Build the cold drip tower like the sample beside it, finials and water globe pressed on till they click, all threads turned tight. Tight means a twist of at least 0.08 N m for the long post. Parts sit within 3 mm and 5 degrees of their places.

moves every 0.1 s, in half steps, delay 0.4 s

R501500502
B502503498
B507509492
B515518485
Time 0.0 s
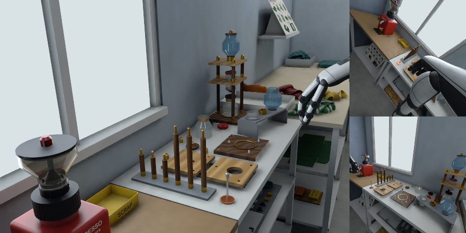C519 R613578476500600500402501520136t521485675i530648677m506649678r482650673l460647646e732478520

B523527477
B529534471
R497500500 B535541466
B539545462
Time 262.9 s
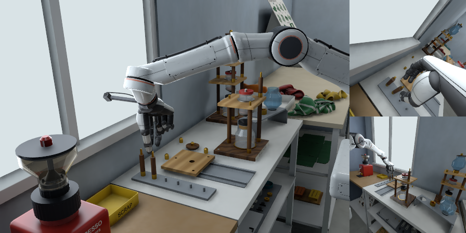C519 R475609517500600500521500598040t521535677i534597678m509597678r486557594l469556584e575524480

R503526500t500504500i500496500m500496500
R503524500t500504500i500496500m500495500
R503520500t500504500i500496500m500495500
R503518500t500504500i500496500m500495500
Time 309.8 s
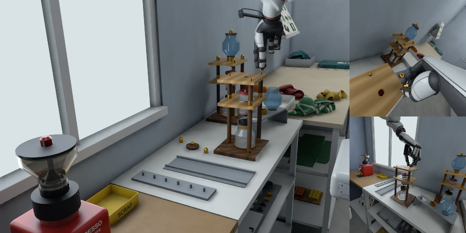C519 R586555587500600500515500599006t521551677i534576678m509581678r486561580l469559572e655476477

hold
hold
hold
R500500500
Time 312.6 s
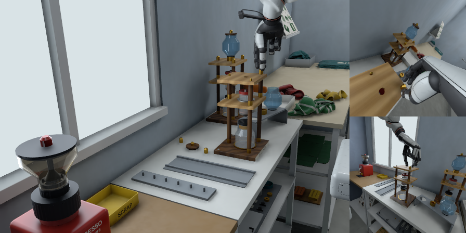C519 R586556587500600500515500599023t521544677i534588678m509588678r486557585l469557578e655476477

R501502502t500506500i500494500m500495500
Rt500506500i500493500m500495500
R502502499t500506500i500494500m500495500
R502502499t500500499i500496499m500495500
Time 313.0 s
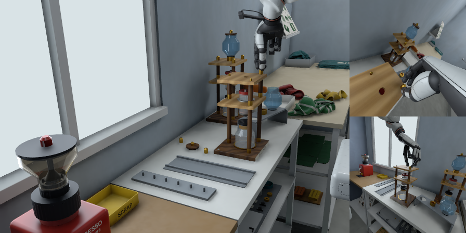C519 R586556586500600500515500599011t522550677i534583678m509584678r486557594l470556584e655476477

R502504499t500508497i499496498m500496498r500500499l500500499
R502508499r500500497l500500498
R502508499t501513497i499496499m500496498r500500496l501500497
R502514499m499494498r500501496l501500497
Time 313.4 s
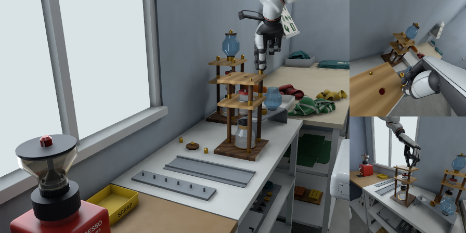C519 R586556587500600500515500599000t522556678i534576679m509579679r486557594l470556585e655476477

R502520499
R502526499t500509497r500501498l500501498
R500532500t500508497m500496497
hold
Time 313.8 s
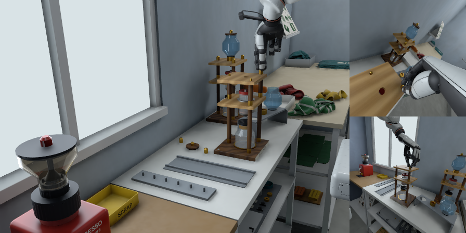C519 R586557587500600501515500599000t522556677i534574678m509578679r486557591l470556583e655476477

R502530499
hold
hold
R502522499t501506499i499498499m501498499r500500501l501499501
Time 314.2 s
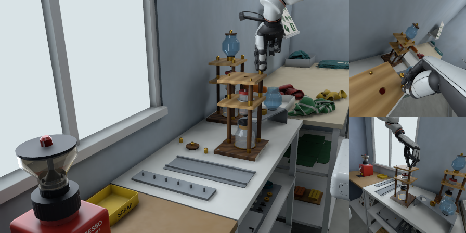C519 R586557587499600501515499599000t521557677i534574679m508577678r486558588l470557580e655476477

R502514499t500496500i500507500m501506500r500500503l500499502
R500508500t500484500i501519501m501515500l500500502
R500500500t500480500i501517500m500517500r499500503l500500503
R501490502t500484500i501518500m500515501r499500503
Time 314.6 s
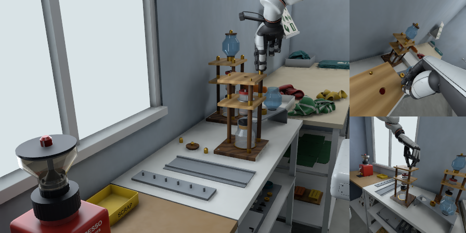C519 R586557587499600501515499599000t521557677i535574679m508577678r486558588l470557580e655476477

R497478503t500493500i498507499m500506500
R473464509m500501500r500499502l501499501
R444450517i499499500
R425446522i500499500
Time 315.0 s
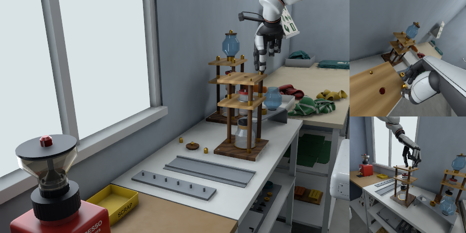C519 R586557587500600500515500599029t522541677i535591679m509593678r486558592l469556583e655477477

R416448527
R412462527
R406480527
R405512525
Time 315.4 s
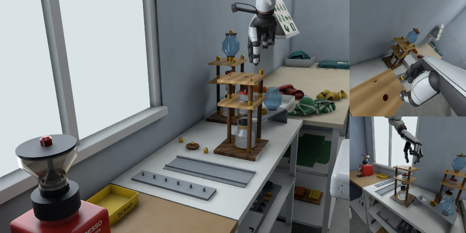C519 R578548589500600500515500599037t521537677i534596678m509596678r486557594l470555585e652476480

R412542522
R421564517
R430574512
R436578510
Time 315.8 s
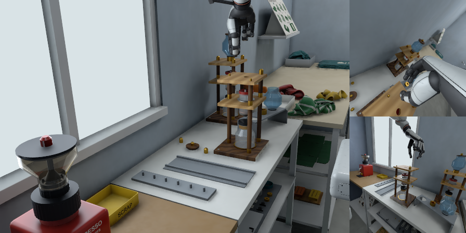C519 R558542595501600500515500599037t521537677i534596678m509596678r486557594l470555585e638479492

R439582511
R442584511501498502500
R443588510
R445588511
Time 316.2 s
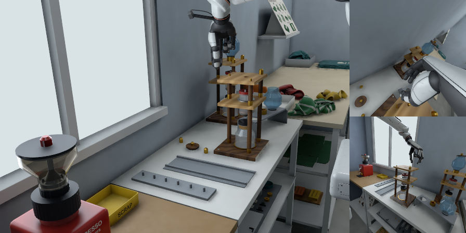C519 R540556598501600500515500599037t521537677i534596678m509596678r486557594l470555585e624485501

R449588507
R454590506501498504500
R457592507
R458596508501498502500
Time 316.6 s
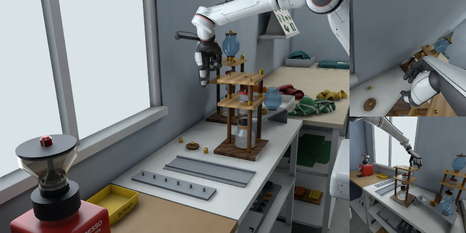C519 R527575601502600499514500599037t521537677i534596678m509596678r486557594l470555585e612493508

R457596507
R458596505501498502500
R460592504
R458594505503498503500
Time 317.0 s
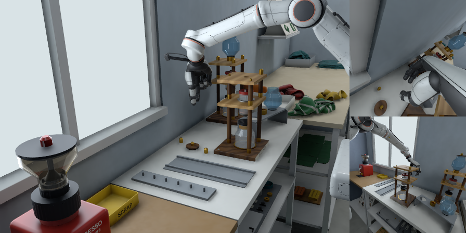C519 R516595602501600499513501599037t521537677i534596678m509596678r486557594l470555585e601502513

R461592506
R475572504501498502500
R488548502
R496522501501498504500
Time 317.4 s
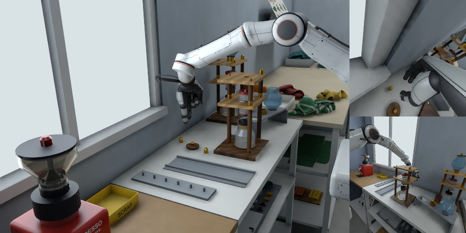C519 R506616603501600500512500599037t521537677i534596678m509596678r486557594l470555585e591516518

hold
R503498500
R503498500500500500500
hold
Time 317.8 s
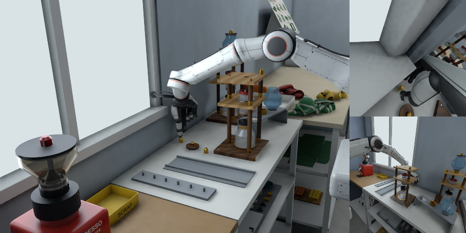C519 R501631604501600500511500599037t521537677i534596678m509596678r486557594l470555585e585528520

hold
R503508497t500503500i500497500m500497500
R503518497t500505500i500495500m500495500
R503524497t500505500i500495500m500495500
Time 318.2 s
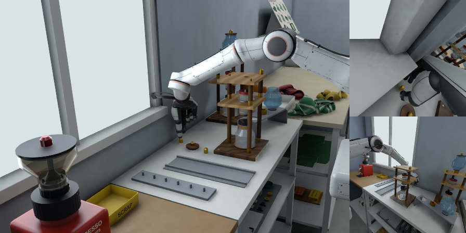C519 R501631604500600500510500599037t521537677i534596678m509596678r486557594l470555585e585528520

R503522500t500505500i500494500m500495500
R503520500t500504500i500494500m500495500
R503516500t500504500i500494500m500495500
Rt500504500i500494500m500495500
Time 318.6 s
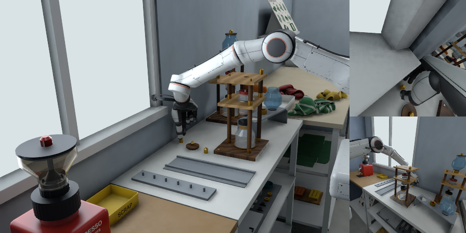C519 R501634604500600500511500599032t522540677i534593678m509593678r486557594l470555585e584529521

R502500499t500504500i500494500m500495500
Rt499505500i500494500m500495500
Rt499505500i500494500m500495500
Rt499500500i500499500m500495500
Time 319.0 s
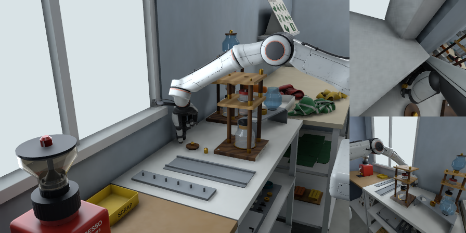C519 R501639604500600500511500599018t522546677i534585678m509586678r486557594l470555585e584531521

Rt501504499i499497499m500498499
R502496499t502510497i499495498m500497498r500501497l500501498
R502486499t502513496i499494498m500497497r500500496l501500496
R503470497m499496498r500500496l501501496
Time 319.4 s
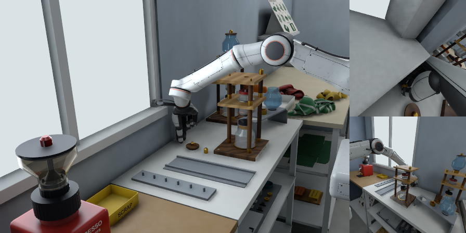C519 R501639604500600500511500599009t521549677i534579679m509581679r486557594l470555585e583531521

R509444492500504500500t501512497i498493498m499494498r500500496l501501496
R516420485500510500500r500500496l501501496
R521402478500512500500i498492497r500501496
R524400473500512500500t501514496i498491497m500494497r500501496l500501497
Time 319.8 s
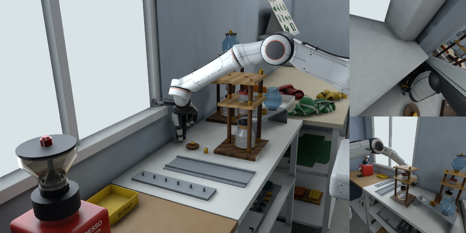C519 R501637604500600500511500599007t522551676i534579679m509581678r486557591l470556582e584531521

R526400471499512498500t502515495m500493497r500501496l500501497
R526400471499512498500t502516495r500501496l500501497
R526398471499512498500r500501496l500501497
R526400471499512498500
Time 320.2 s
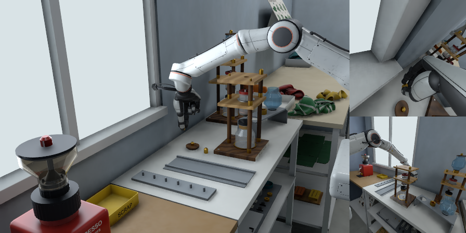C519 R505619601499600501517499598007t521551677i534578679m508580678r486557586l470557577e587521518

R526400471497512497500i498491496r499502498l500501498
R526396471497514497500
R527398473499514498500
R529400472499512498500
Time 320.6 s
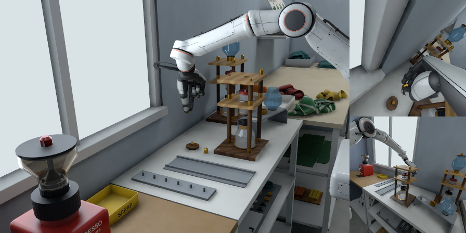C519 R510598595499600501526499597006t521551677i534578679m509580678r486558581l469558573e594509512

R536402468499512498500
R545410466499512498500
R560418462499514498500
R571430461499514498500
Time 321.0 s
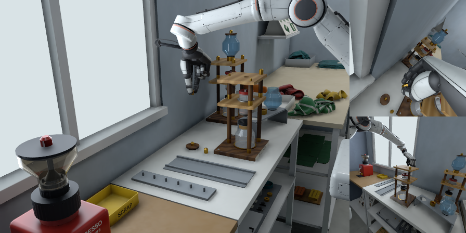C519 R515576589499600501536499593006t521551677i535578678m509580678r486560580l469559572e599501507

R581442458499514498500
R589454457497512497500
R594464458497512497500
R594470458497512497500
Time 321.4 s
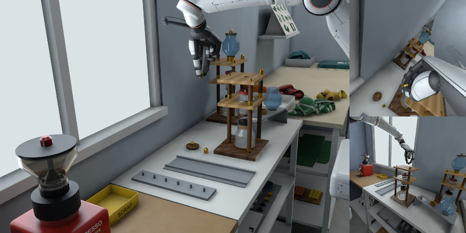C519 R526557581499600501544500590006t521551677i535578678m509580678r486560580l469559572e607493502

R597480455497512497500
R596494453499512498500
R592514452499510498500
R582530452497508497500
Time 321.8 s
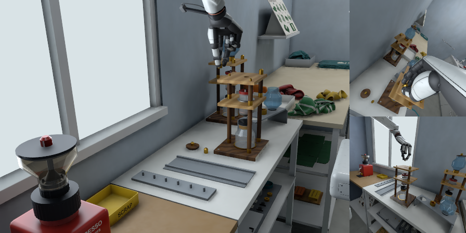C519 R545548572499600501552500585006t521551677i535578678m509580678r486560580l469559572e623484494

R553540467
R523540487499502496500
R507526497
R503508500499502498500
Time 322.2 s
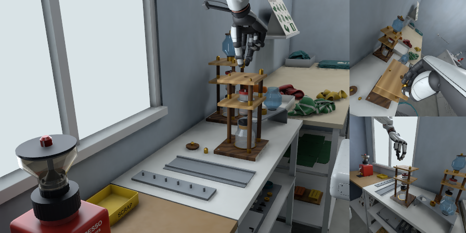C519 R565548562498600501559500581006t521551677i535578678m509580678r486560580l469559572e640478485

hold
hold
R502504499
R502508499
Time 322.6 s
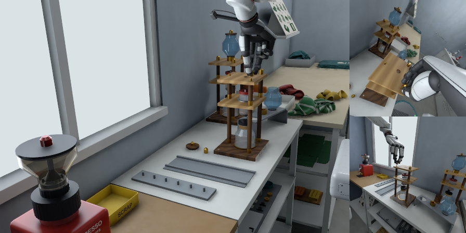C519 R569555559500600500560500580006t521551677i535578678m509580678r486560580l469559572e646477483

R502510499
R502510499
R502512499
R500512500
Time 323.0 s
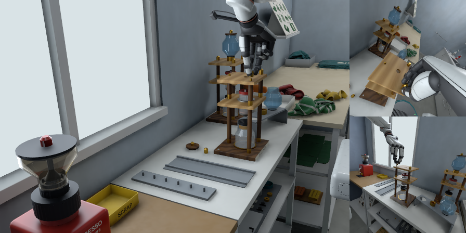C519 R570556559500600500560500580006t521551677i535578678m509580678r486560580l469559572e645477483

hold
R503502500
hold
hold
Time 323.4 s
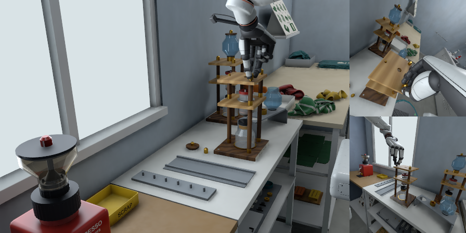C519 R570558559500600500560500580006t521551677i535578678m509580678r486560580l469559572e645477483

Rt502511497i498493498m500494497r500501499
R502502499t500504499i499498499m500498499r500501500
Rt500499500i500501500m500501500r500499500
R502498499t500499500i500501500m500502500r500499500
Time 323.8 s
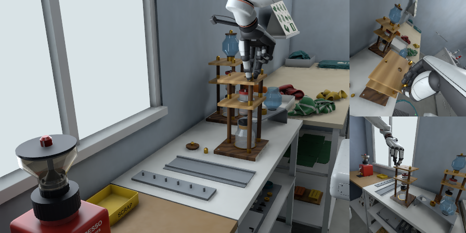C519 R570559559500600500560500580006t521551677i535578678m509580678r486560580l469559572e645477483

R502486499t500498500i500502500m500502500
R502476499t500498500i500502500m500503500
R502482499t500495500i500507500m500506500r500500502l500499502
Ri499508500m500506500r500499505l501496504
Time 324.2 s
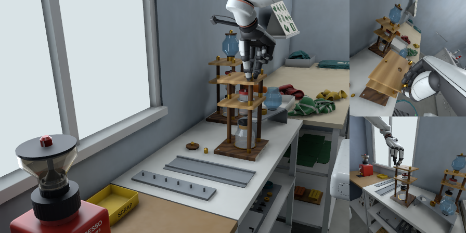C519 R570559559500600500560500580009t521549677i535579678m509581678r486560580l469559572e645477483

Rt500498500i499506500l500499506
Rr500498509l501499504
Rt500505500i500496500m500497500r500499510l501499509
Rt500507500i500494500m500495500r500499508
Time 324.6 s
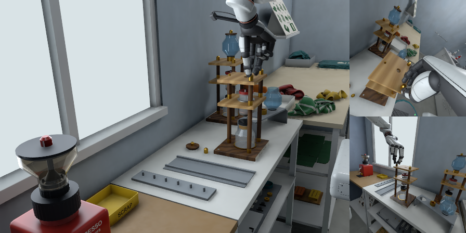C519 R570556558500600500560500580018t521546677i535584678m509586678r486559581l469558573e645477483

R503500500i500494500m500495500
R503502500t500506500i500494500m500495500
R500502500t500505500i500494500m500495500
R500502500t500505500i500494500m500495500
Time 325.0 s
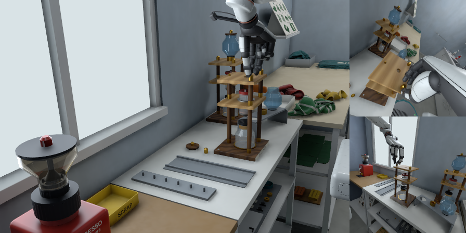C519 R569556558500600500560500580018t521547677i534586678m509587678r486557592l470555582e645477483

Rt500506500i500494500m500494500
R503502500t500501499i500498499m500499499
Rt501512495i498494497m500494496r500500498l500501498
R502506499t502523490i497491495m499489493r500500496l501500496
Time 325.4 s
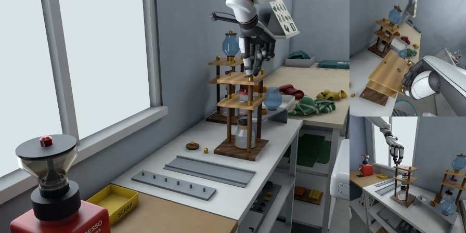C519 R569556558500600500560500580003t521554677i534578679m509580678r486557594l470555585e645477483

R502508499t503531487i497487495m499485492r500500496l501501496
R502512499t503529488i497488495m499484492r500500496l501501496
R502518499t503527489r500500496l501501496
R502524499t503526489m498482491r500500496
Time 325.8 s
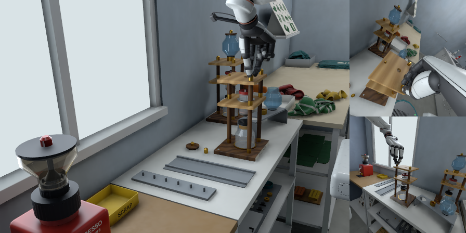C519 R569557559500600500560500580000t521556677i534575678m509579678r486557594l470555584e645477483

R500530500t503527489i496488495m498484492r500501496l500501497
Rr500501496l500501497
R502530499
Rr499501496l500501497
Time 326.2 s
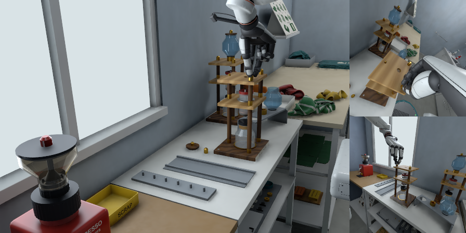C519 R570557558500600501560499580000t522559675i534573677m509580678r486557587l470557578e645477483

hold
hold
Rr500502499l500501499
hold
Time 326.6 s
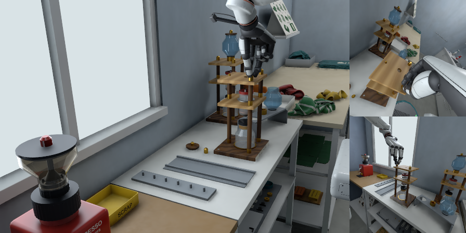C519 R569557558499600501560499580000t521560675i533574677m508579678r486558583l470558575e645477483

R503532500
R503534500r499502499
hold
hold
R503526500t502517494i498492497m500491496
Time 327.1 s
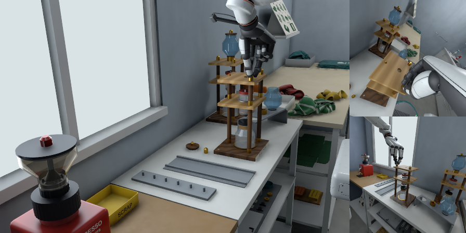C519 R569557559499600502560499580000t521559675i533574677m508579678r486560580l469560573e645477483

R503518500t500503499i500499499m500498499r500499500
R503510500t500499500i500501500m500501500
R503500500t500499500i500502500m500502500
R503492500t500498500i500503500m500502500
R497484497t500498500i500503500m500503500
R472470484t501492500i500510501m500507500r500499502l501498503
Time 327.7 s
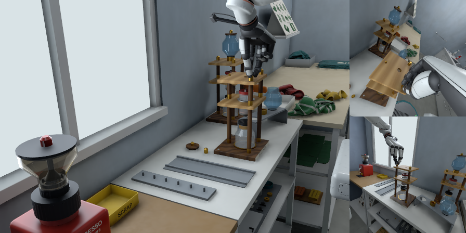C519 R569557558500600501560499580000t521558676i533574677m508579678r485561580l469560572e645477483

R441462471t501486501i500514501m501512500r500498506l500498504
R420462462t501483501i500516501m501513500r500499505l501497508
R409466458m501508500r500499509l500499505
R405482458l501500504
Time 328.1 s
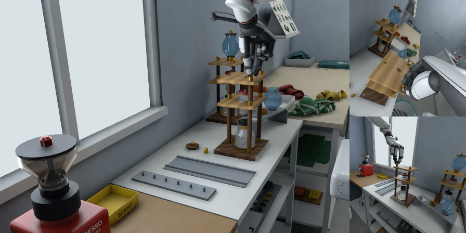C519 R569555558500600500560500580002t520556676i533577677m508582678r486560580l469560572e645477483

R400504462r500499507l501500502
R406536473r500500503l501500502
R417560482r500500502l500500502
R430576492l500500502
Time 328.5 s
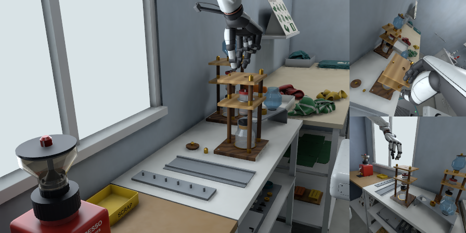C519 R553547550500600501560499580034t521539677i533594678m509596678r486558587l469556580e634479485

R435586496
R439590498l501499501
R439590498l501499501
R439590498
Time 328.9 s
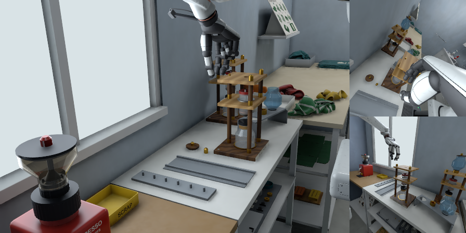C519 R533553544501600500561499580036t521537677i533595678m509596678r486557593l469557582e616485488

R439590498
R439590498
R439590498
R438592499
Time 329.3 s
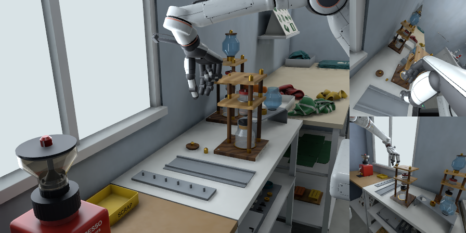C519 R518573543501600500560499580036t521537677i533595678m509596678r486557594l470556584e602494490

R442590501
R448592506
R460596514
R492592535500502503500
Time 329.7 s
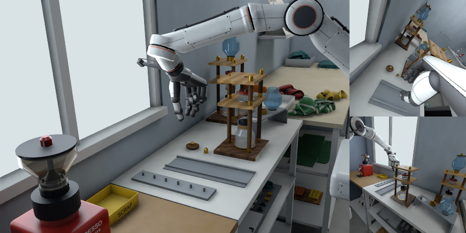C519 R504593542501600500561499580036t521537677i533595678m509596678r486557594l470556584e587508492

R527576553
R560550562
R580526564501502504500
R590510564
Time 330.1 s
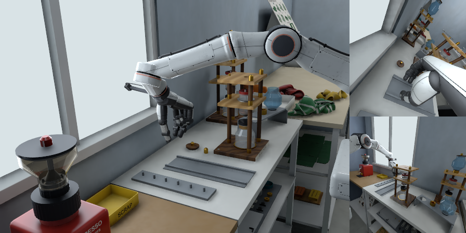C519 R493613543502600500561499580037t521537677i533595678m509596678r486557594l470556584e575526494

R594508563500502500500
R594506563
R589506559502502499500
R561514541502504499500
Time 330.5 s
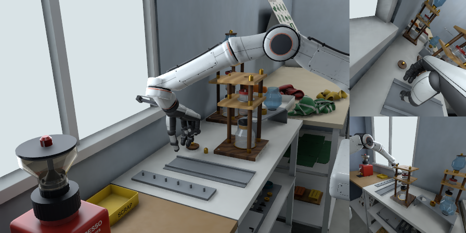C519 R503626556500600500562500579037t521537677i533595678m509596678r486557594l470555584e579522500

R532522521
R513518507
R504504502502502499500
hold
